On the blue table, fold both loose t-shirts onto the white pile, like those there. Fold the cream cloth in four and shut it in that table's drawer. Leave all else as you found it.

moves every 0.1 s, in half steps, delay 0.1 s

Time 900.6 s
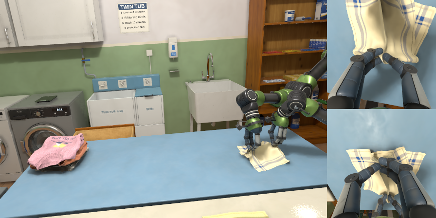C518 R598638500500600502477498597000t500490644i512502645m488501645e675586550 L629637508481598491480505598000t500511646i512495648m488496646e720618479

R504516504 L504502502499502508500t500477488i500521489m500515492
R503516506 L504502500501502508500t500483492i500516492m500511495
R504516504 L504500500501502510500t500486494i500513494m500508496
R506518505 L504500500501502510500
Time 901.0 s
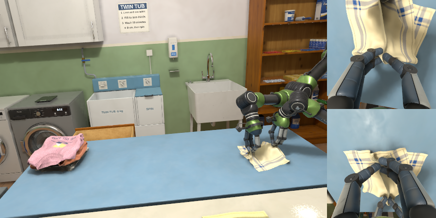C518 R598641500500600502478498598000t500490644i512502645m488501645e675586550 L629638508477597491481504598000t500511646i512495648m488496646e722620478

R506518505 L504500500499500508500
R506518505 L502502500499500506500m500509496
R506518503 L502500500499500506500
R508518503 L502500500499500506500
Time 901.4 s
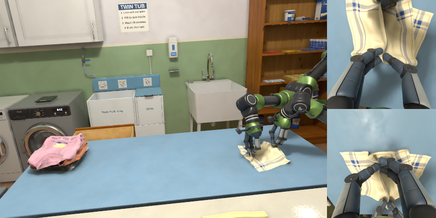C518 R599644501500600502478498598000t500490644i512502645m488501645e675587550 L629638508473596491481504598000t500511646i512495648m488495646e724620478

R508518503 L502500500499500506500
R510518503 L502502502499500506500
R508516501
R508512501 L504502502500500504500
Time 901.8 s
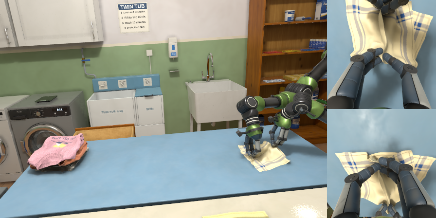C518 R600647501500600502478498598000t500490644i512502645m488501645e676589551 L629639508470595491481503598000t500511646i512495648m488495646e726621478

R506508501
R506506501 L502500500500500504500
R504504500 L502498500
hold
